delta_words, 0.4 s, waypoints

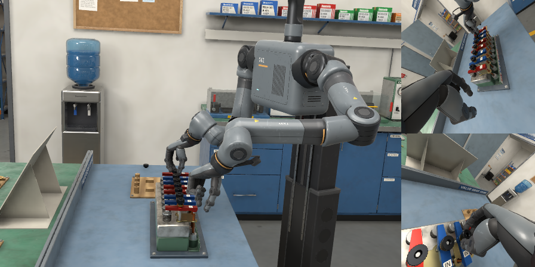R -64 540 1688, -1 100 1, -75 -1 66, 18, tips 16 29 123, 25 64 124, 6 63 124, -14 42 56. L 30 502 1263, -13 98 -11, 66 0 -75, 13, tips 16 -26 123, 25 -67 125, 6 -43 74, -13 -40 67. Base. Camera 719, 1 23 97, 100 -5 0

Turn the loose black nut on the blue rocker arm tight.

R left 1 ccw 22 open 5t500497500i500502500m500502500r500500500 L left 1 away 1 close 1t500500500i500501500m500500500r500500500 B500500500
